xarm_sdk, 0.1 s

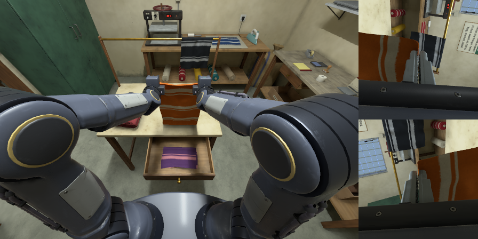R 592 -100 1219, 95 0 -32, -32 0 -95, 2. L 593 106 1218, 95 0 -32, 32 0 95, 2. Base. Head 0 50. Camera 49 0 1599, 64 0 -77, 0 -100 0
right.set_servo_cartesian([592.4, -100.2, 1219.0, -108.9, 0.1, -89.9])
right.set_gripper_position(15)
left.set_servo_cartesian([593.1, 105.9, 1218.5, 108.8, 0.0, 89.9])
left.set_gripper_position(15)
base.move(0.0, 0.0, 0.0)
head.move(0.0, 49.9)

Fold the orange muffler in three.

right.set_servo_cartesian([565.3, -100.1, 1191.2, -113.3, 0.1, -89.9])
right.set_gripper_position(0)
left.set_servo_cartesian([566.1, 105.6, 1190.0, 113.5, 0.0, 89.9])
left.set_gripper_position(4)
base.move(-0.1, 0.0, 0.0)
head.move(0.1, 49.9)
